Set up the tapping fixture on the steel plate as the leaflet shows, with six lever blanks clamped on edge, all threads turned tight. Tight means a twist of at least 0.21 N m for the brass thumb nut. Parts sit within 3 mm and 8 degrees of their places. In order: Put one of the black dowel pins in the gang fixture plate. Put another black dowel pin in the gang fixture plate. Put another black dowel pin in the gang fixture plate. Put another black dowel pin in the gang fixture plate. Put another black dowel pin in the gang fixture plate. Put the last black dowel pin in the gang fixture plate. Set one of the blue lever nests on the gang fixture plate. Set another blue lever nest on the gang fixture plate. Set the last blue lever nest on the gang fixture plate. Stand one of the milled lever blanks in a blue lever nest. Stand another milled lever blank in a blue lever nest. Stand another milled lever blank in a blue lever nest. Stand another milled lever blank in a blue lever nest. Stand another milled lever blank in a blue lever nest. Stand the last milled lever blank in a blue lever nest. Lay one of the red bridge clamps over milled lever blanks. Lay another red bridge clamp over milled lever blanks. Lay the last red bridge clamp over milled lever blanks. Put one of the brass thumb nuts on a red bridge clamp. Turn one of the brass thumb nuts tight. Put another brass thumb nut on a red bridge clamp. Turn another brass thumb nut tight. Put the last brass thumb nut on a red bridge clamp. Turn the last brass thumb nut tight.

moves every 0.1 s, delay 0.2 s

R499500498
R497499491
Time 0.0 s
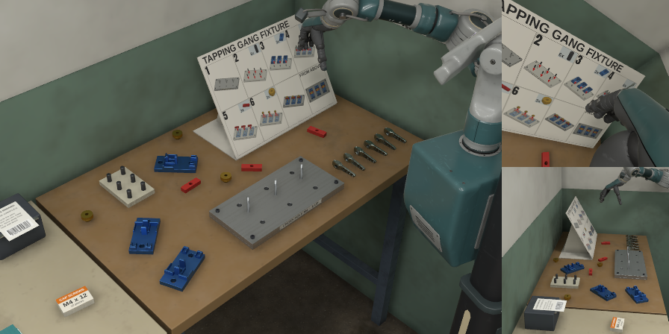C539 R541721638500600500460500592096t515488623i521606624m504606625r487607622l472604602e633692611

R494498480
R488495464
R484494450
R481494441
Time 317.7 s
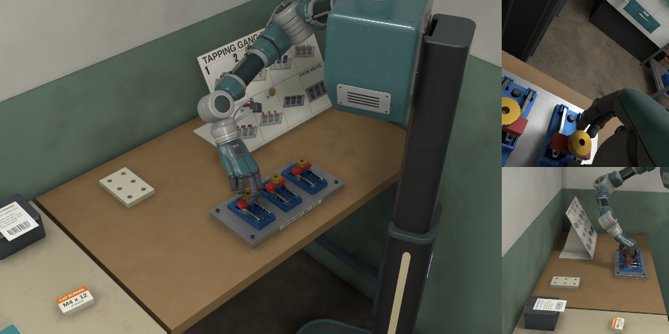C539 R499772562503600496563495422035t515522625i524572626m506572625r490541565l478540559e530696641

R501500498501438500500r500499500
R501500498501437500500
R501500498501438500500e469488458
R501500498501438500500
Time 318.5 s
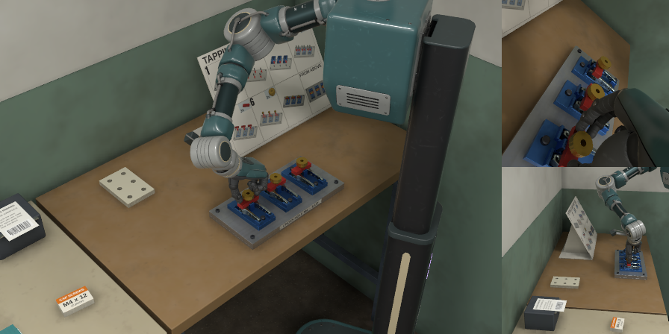C539 R499772561504600503568495573030t515525625i524569626m506570626r490540566l478539560e502690609

R500500499t500505499i499496499m500497499
Rt501512497i499494498m500494498r500500498l501501498
R500500499t502517494i499491497m500492496r500500497
R500500499500508500500t502517494i499491497m500491496r500500497l501500497
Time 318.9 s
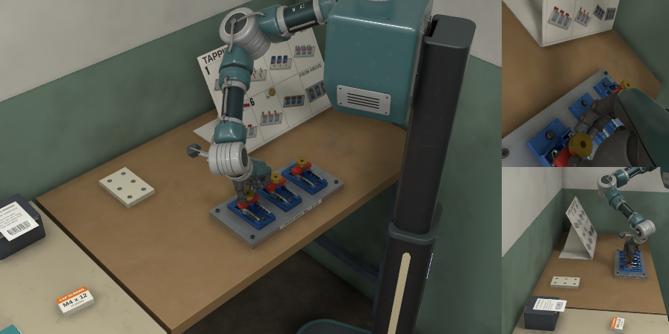C539 R500772561503600505546494589024t515529624i524567626m506568626r490540566l478539560e499687605

R500500500500525500500i499490498m500490497r500500497l501500497
R499499500500542500500t502516495r500500497
R499499501500554500500r500500497l500500498
R499499501500560500500r500500497l500500498
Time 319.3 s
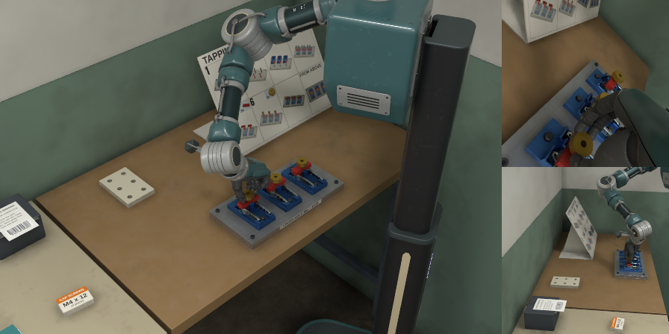C539 R500772561504600504564494576021t515530624i525566625m506567625r490540562l479539556e500689606

R499499501500562500500t502515496l500500498
R499499501500562501500t502514496i498491497m500491496r500501498l500501498
R499499501500562501500t503513497i498492498m500491497r500501498l500501498e535508543
R500499501499562501500t503512497m499492497
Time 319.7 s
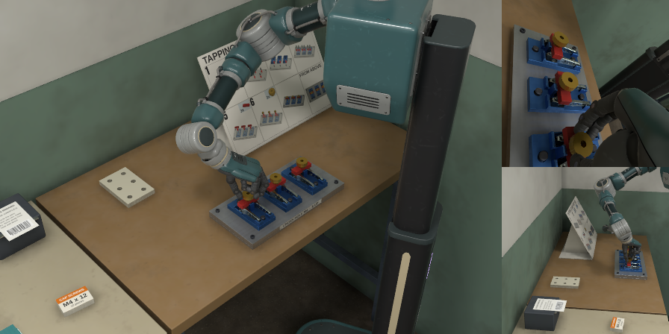C539 R500772562506600501600494504021t514530624i525566626m506568626r491540559l479540553e509695618

R500499501499561501500r499501499l500501499
R500499501499561501500t501511497l500501499e551504541
R500498500500562501500t501510497r499501499
R500498500499560501500i498492498m500493498r500502499
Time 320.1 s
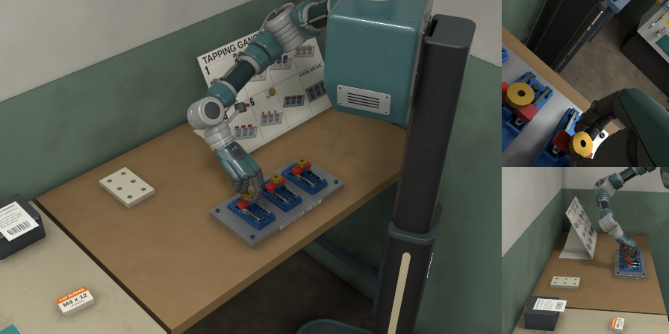C539 R500772562504600497569495427022t516531624i525567626m506568625r490541557l478541552e525699635

R500498500499556501500e554506522
R500498500499553501500t500509498e555512513
R500498499499550501500
R500498499500548502500
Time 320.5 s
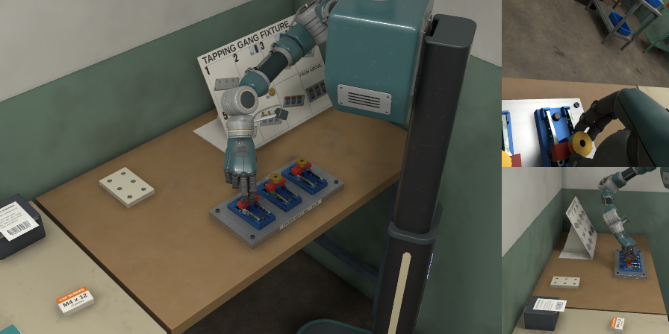C539 R500772562501600496494496400022t516530624i524568626m506567626r490543556l478541551e546700647

R500498498500548502500
R500498498500549502500i499493498m500495498
R500498498500551501500t500509497
R499498498500556501500t500508497i499495498m501496498
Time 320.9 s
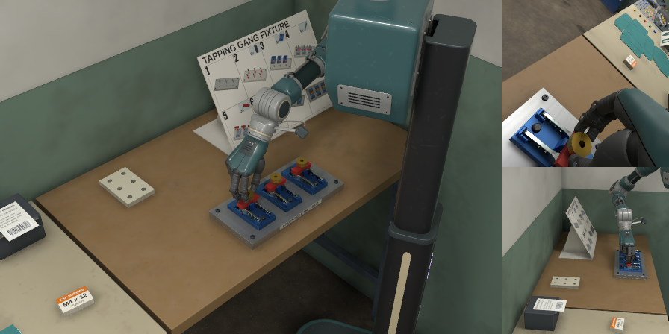C539 R501772562498600496433496426022t516529625i524567626m506566625r490543556l478541551e567709645

R499498499501560501500t502508498
R499499499501562501500t504511498
R499499498501562501500t506516496i498493498m500496499
R499500496501562501500t507518495i498491498e506519409
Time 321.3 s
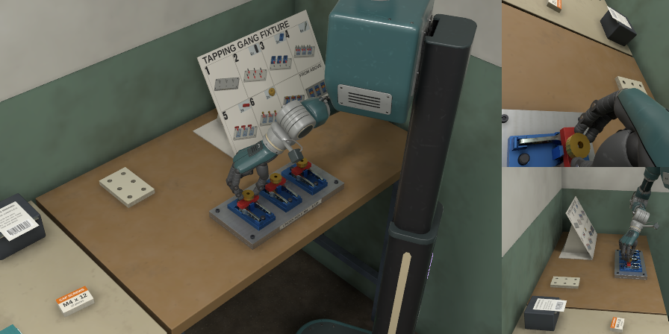C539 R501772562496600499400496496022t511528624i524566625m507565624r490543556l478541551e588726622

R498500495501560501500t506513497i499494499e490511416
R496499495501555501500t503502500i500498500m500501500e481505425
R495498495500547501500t503497501i501500500e476502441
R495496494500528501500t505495501i500502499m500503500e477502472
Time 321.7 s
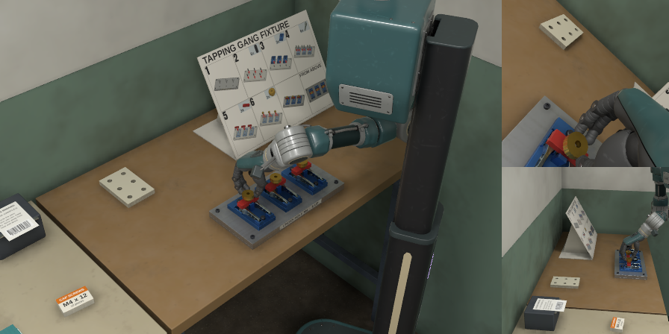C539 R501772562497600504432495573016t507533623i524566625m507562624r490543556l478541551e594734586

R495494496t505496501i500503500m500503500e484503498
R497492498500493500500t504497500i500503500m500503500e491504519
R498491499500483500500t502495500i500505500m500505500e498503529
R499492499500476500500t503493500i500505500m500506501r500498503l501498503e504501534
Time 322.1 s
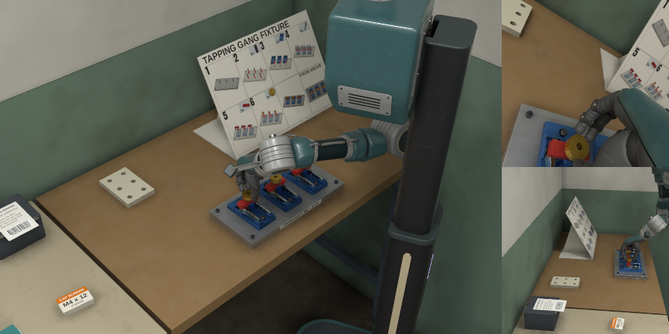C539 R501771561498600505460495591026t510526624i524568625m507565624r490543556l478541551e587735572

R500494499500474500500t503495500m500505501r500498506l500498505e507499534
R500497499501482500500t503498500m500503501r500499504l500499504
Rr500500502l500500502
R500500498500499500500m500501500r500500502l500500502
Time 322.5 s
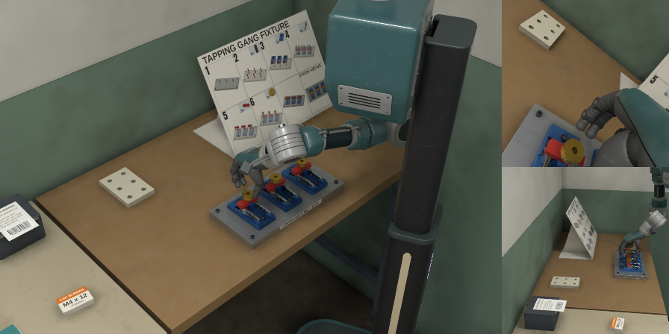C539 R500768561496600504433495574037t513520624i524573625m507572625r490541560l478540555e588735584

hold
R500501498500498500500t501501500i499499500m500499500r500499505l501499504
R501504497500489500500t501504500m500498500r500499503l501500502
R502507495500479500500t500501500m500499500r500500503l501500502
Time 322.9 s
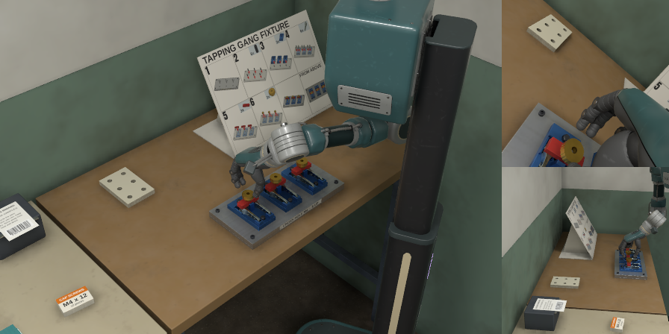C539 R500768561496600504431494572038t514520624i524573625m507573625r490541563l478539557e588735586

R503506497500473500500t500504500i500499500m500498500r500500501
R502504499500474500500t500501500
R500505500500483500500t500502500
R500508499t501511498i500495500m499495499r500500498l500500498e498497513
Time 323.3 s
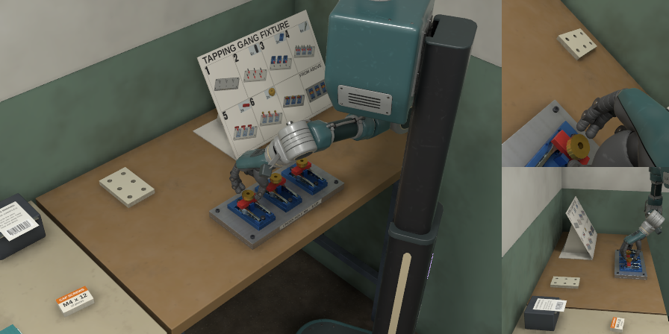C539 R501770560495600503413495550033t515523624i523572625m507571625r490540566l479539560e590734595

R500506498t500503500i500496500m500496500r499500500l500499500
R500503498500501500500t500502500i500492500m500501500r500500501l500500501
Rt500496501i500496500r500500501l500500501
R501501498500502500500t500504499i500498499m500496499
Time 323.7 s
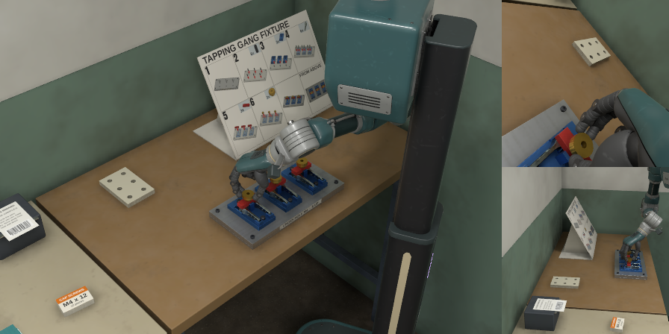C539 R501772560495600503409494541025t515528624i524568625m506569625r490540565l479539559e590733603

R501500499500503500500t502519494i499492497m500488496r500500497l500500498
R501500499500504500500t503533487i498485495m499482494l501500497
R501500499500506500500t504533485i497483494m499481492r500500497
R500500499500507500500t503526490i498486496m499484494r500500497l501501497
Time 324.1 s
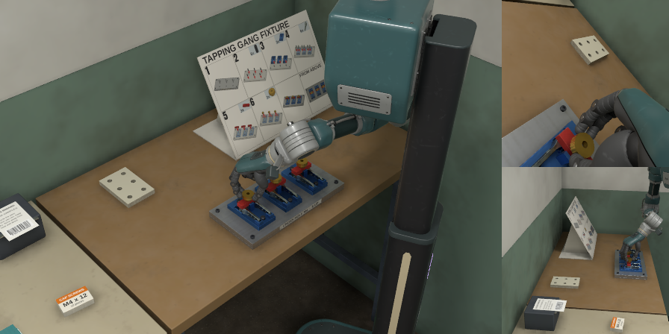C539 R501773560495600503410495543022t515530623i524566625m506569625r490540565l478539559e590733601

R500500499500508500500t503524491i498487496m500485494r500500497
R500500499500508500500t504527489i498485496m500483494r500500497l501500498
R501500499500508500500t505531486i497484495m500481493r500500497l500500498
R501500499500508500500t506533485i497484494m499480492l500500498
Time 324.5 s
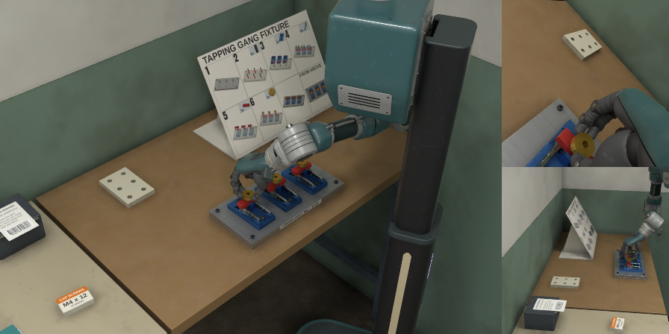C539 R501773560495600503415495552021t514531623i524565625m506569625r490540561l479540555e590734598

R501500499501508500500t507532485r500501497l500500498
R501500500501508500500t508531486i497484494l500501498
R501500500500508500500
R501500500500508500500t508530487i497485495m499481492r499501499
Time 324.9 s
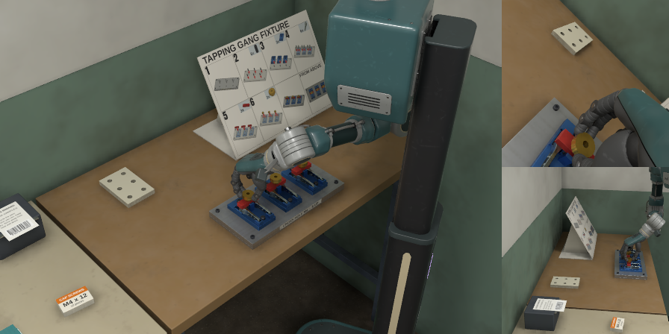C539 R501772560496600504421494561020t512532623i524565625m506569625r490540558l479540553e590734593

R501500500500508499500
R501500500500508499500t508529487i497486495r500501499l500501499
R501500500500509500500
R501500500500509500500t509528488m499482492r500502499e497501491
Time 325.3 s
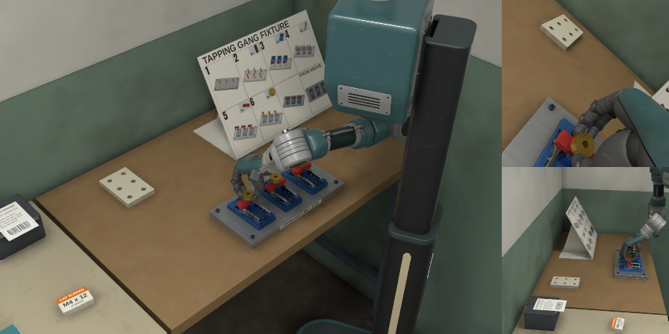C539 R501772560497600504427495568020t513531623i524565625m506569625r490541557l478541552e590735588

R501500500500508500500
R501500500501508500500
R501500500501509500500
R501500500500508500500t508529488
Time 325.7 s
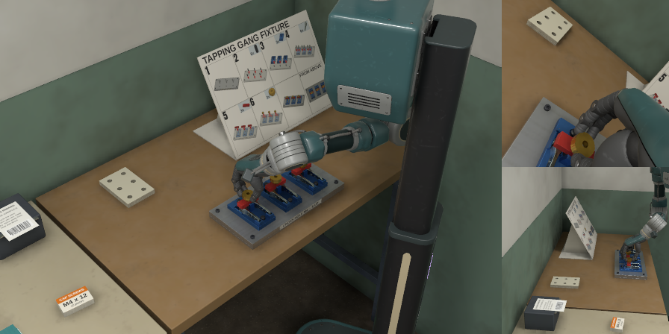C539 R501772560497600504435495576020t514531623i524565625m506568625r490543556l478542551e589735584

R502500500500505500500
R503500500t502528487i498486495m500481492
hold
hold
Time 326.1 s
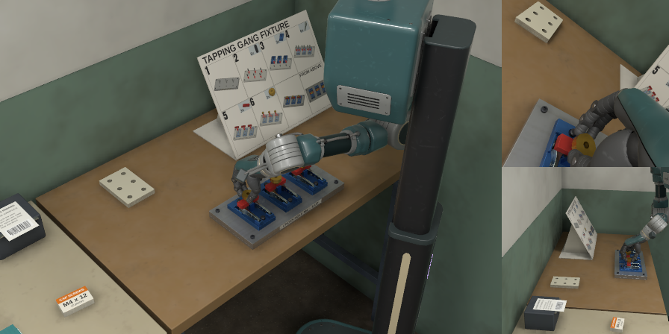C539 R500772559497600504442495581018t519533623i524564624m506568625r490543556l478542551e588735581

R503497500t500515495i498493498m499490497
R503493500t499500500i499500500m499500500
R502491500t500499500i499501500m499501500
R502489500500501500500t500499500i500501500
R502491500t500499499i500501499m500501499
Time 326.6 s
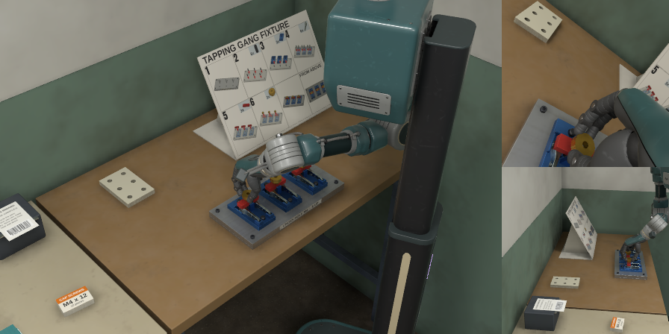C539 R500772560497600504442495581020t519532623i525565625m506570626r490543556l478542551e588735580

R500495499t499494500i500504500m500504500r500499501l500499501
Rt498491501i500506500m500505500r500499502
R499500499t497492501m500502500r500498506l501498505
Rt497494501i500503501r500499504l501499504
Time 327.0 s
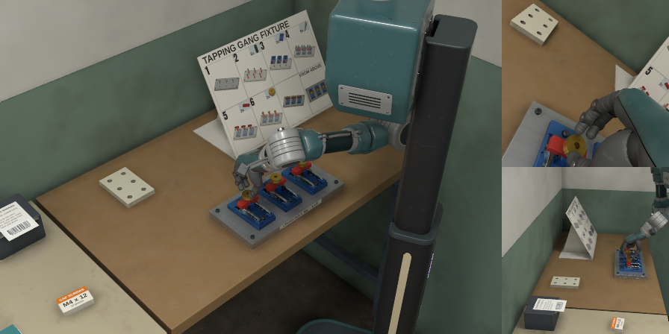C539 R501768560497600504443495582025t519530623i524567624m506571625r490543556l478541551e588735580

hold
Rr500498503l501499503
Ri499501500r500498504
Rl500499503
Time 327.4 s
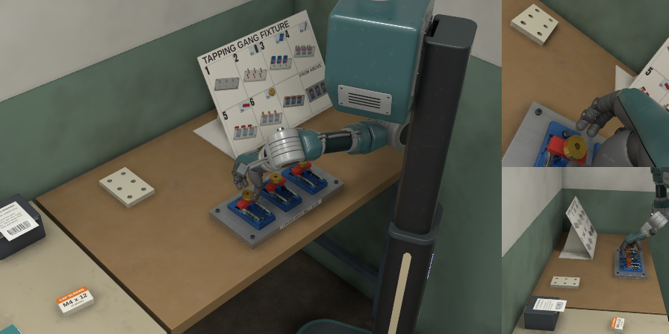C539 R501768560497600504442495582037t516521624i524573625m506573625r490541561l479540555e588735580

R499501499r500500502
Rr500501501
Rr500501501l500501501
hold
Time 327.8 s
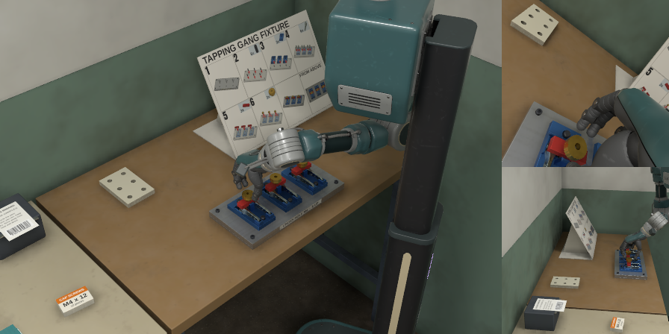C539 R501769560497600504442495582038t516520624i523574625m506573625r490539565l479538559e588735580

hold
R501503500500492500500t499502500i500499500
R502506501500485500500t500507499i500497499m500497499r500500499l501500499
R502505501501481500500t500502500i500499500m500499500r500500501l501500500e506498531
R501502500500481500500t500507499i500496500m500497500r500500499l500500499
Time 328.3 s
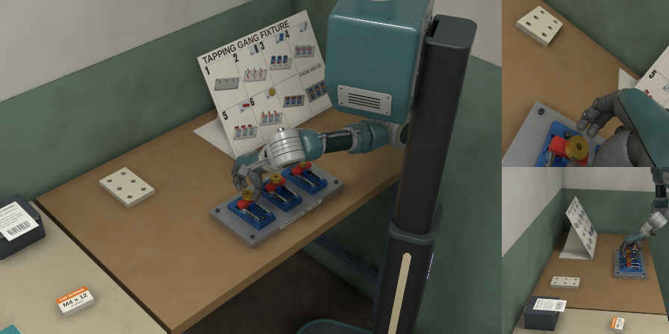C539 R501770560497600504437495577037t515521624i523573625m506573625r490540566l478539560e588735581

R499504499500488500500t500500501m501497501r500500501l500500501
R500507499t500506499m500497499r500500499l500500499
R500506498t500499500m500499500r500500501l500500501
R500502499500501500500t500503500i500496500m500495500
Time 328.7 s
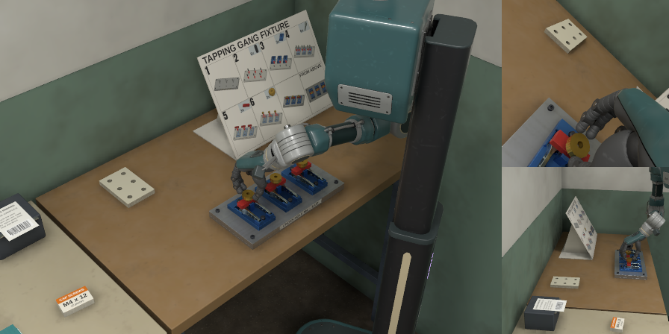C539 R501771560496600504422495563028t515526624i523569625m506570625r490540566l479539559e590734591

Ri501500500m500501501
R500500499500502500500i500501500
Rt500507498i499496499m500496498r500500499l500500499
R500500499500502500500t502521493i498487497m500487496r500500497l500500497
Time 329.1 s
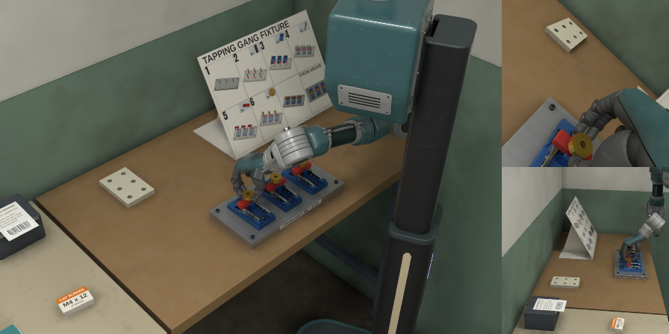C539 R501772560496600504423495564026t515528624i524568625m506569626r490540566l479539560e590734591

R500500499500503500500t504533485i498481494m499481492l501500497
R500500499500504500500t504534484i498481493m499482492r500500497
R500500499500505500500t504535484i497481494m499482493r500500497l501501498
R500500499500505500500r500500497l501500498
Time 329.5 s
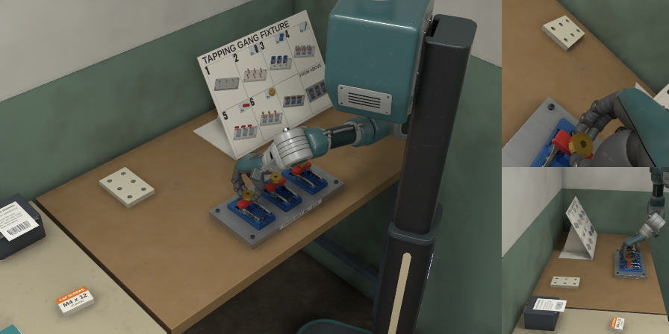C539 R501772560496600503425495566020t515531623i524566625m506567625r490540564l479539557e590735590

R500500499500505500500r500500497l500500498
R501500500501505500500t506532485r500500497l500500498
R501500500501506500500t506530487i498483494m501483493l500500498
R501500500500506500500t506529488i498484495m501484494r500501497l500501498
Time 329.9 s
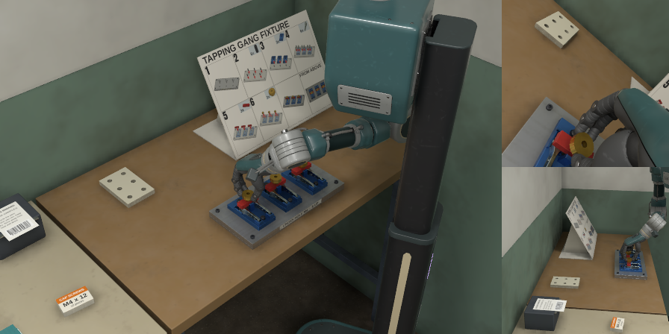C539 R501772560496600504430495571020t513531623i523566625m505567625r491540560l479540555e590735587

R501500500500505500500t506527489i498485495m500485494l500501498
R501500499500505500500t506526490
R500500499500505500500t507525490i497486495m499485494r499501499l500501499
R501500500500506500500t507524491i497487496m500486494l500501499
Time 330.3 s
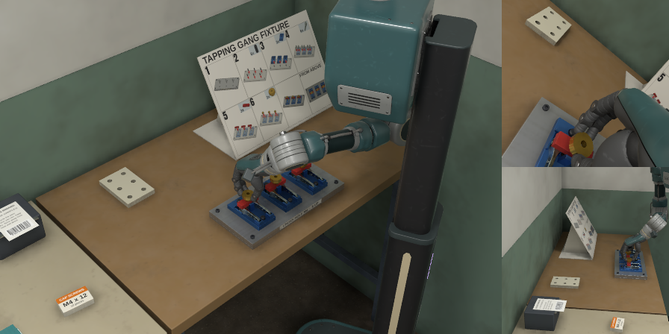C539 R501772560497600504435495576020t513531623i524566625m506567625r491541557l479541552e589735584

R501500500500506500500r499502499
R501501500500506500500t508525491
R501501499500505500500
R501500500500505500500
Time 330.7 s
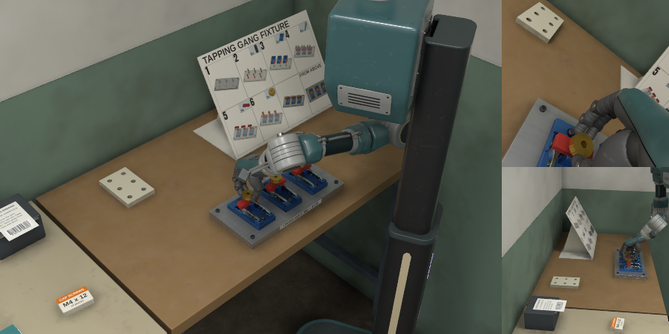C539 R501772560497600504441495580021t512530624i524565625m507567625r490542556l478542551e589735581

R501500500500506500500t510526490
R501501500500506500500
R501501499500506500500
R501500500500505499500t511527489i497486496m498485494e496501496
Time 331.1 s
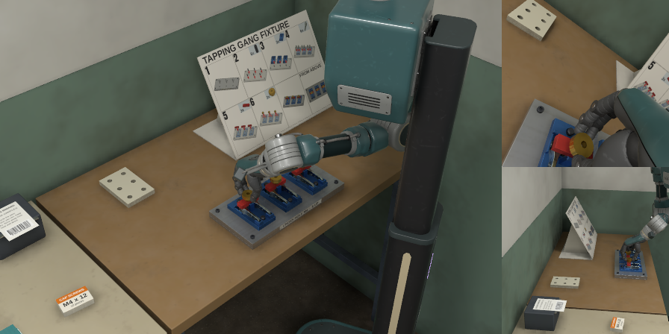C539 R501772560497600504446495584021t512530624i524565625m507567625r490543556l478542551e588735579

R501500500500504499500
hold
hold
R501501500501504500500
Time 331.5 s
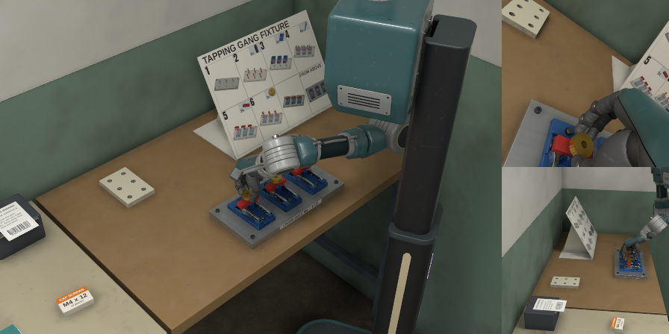C539 R501772560498600504451495587021t513530624i524565625m506567625r490543556l478542551e587735577

R501501500501507500500
R501500500500508500500t512527489i497486495
R501501500500508500500
hold
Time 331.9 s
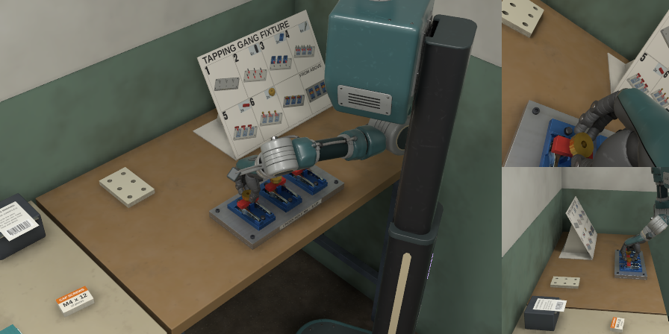C539 R501772560498600505455494589021t513531623i524566625m506567625r490543556l478542551e586735575

R501500500500503500500
hold
Rt512528488i497485495m500485494
hold
R501501500500504500500
R501501500500507500500
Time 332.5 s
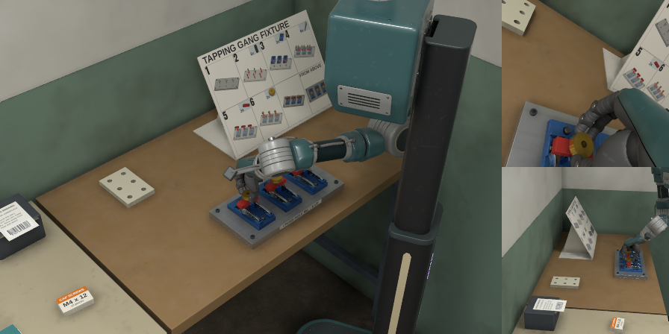C539 R501772560498600505460495591021t513531624i524566625m506567625r490543556l478542551e586735573

R501501499500509500500e494500495
R501501499500508500500
hold
R501500500500503500500e497501500
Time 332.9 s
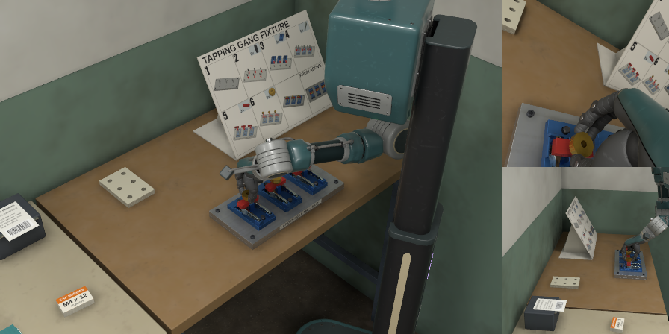C539 R501772560498600505467494594021t514531623i524566625m506567625r490543556l478542551e584735571

Rt513528488i497484494
hold
Rt510522492i497488496m499488495
R501497500t503508498i499496499m500496499e497500502
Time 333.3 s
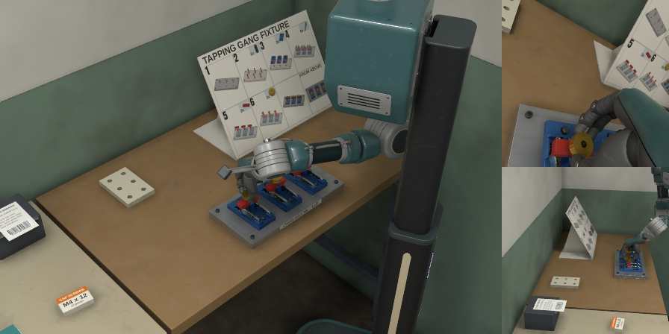C539 R501772560498600505469495595021t514531623i525566625m506567625r490543556l478542551e583735571

R501494500t500499500i500501500m500501500e495501505
R501491500t500499500i500501500m500501500e495501504
R501489499t500499500i499502500m500502500
R500492498t500499500i499502500m500503500
R499496499t501493500i500505500m500506500r500499502l500499501
